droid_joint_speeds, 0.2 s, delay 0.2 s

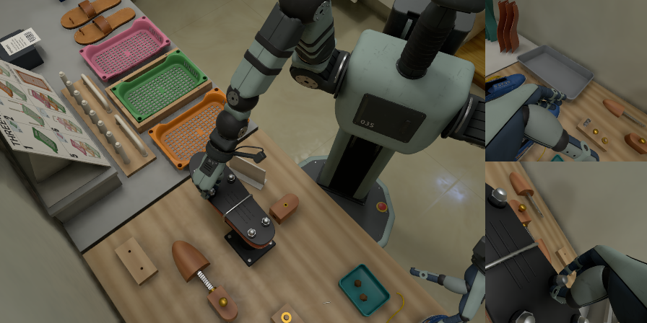R joints 163 3 -22 133 -8 7 -6, 440 -320 186, 0 -2 -100, 97 -23 0, 9, tips 13 25 104, 13 54 105, 6 38 53, -8 36 47. L joints 145 50 65 111 57 -9 36, 530 157 355, 24 -75 -61, -78 -52 33, 81, tips 13 10 103, 18 -89 104, 3 -89 105, -11 -90 102. Torso joints 673. Base. Camera 775 -75 1093, -43 -21 -88, -43 90 0

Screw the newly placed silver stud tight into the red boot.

[-0.18, 0.54, -0.18, -0.65, -0.69, -1.21, -1.72, 0.80, 0.000, 0.000, 0.000, 0.000, 0.000, 0.000, 0.000, -0.007, 0.016, 0.000, -0.004, 0.012, -0.01, 0.01, -0.01, -0.01, -0.01, 0.00, -0.01, 0.00, 0.000, 0.000, 0.000, 0.000, 0.000, 0.000, 0.000, 0.000, 0.000, 0.000, 0.000, 0.000, 0.000, 0.000, 0.000, 0.00]
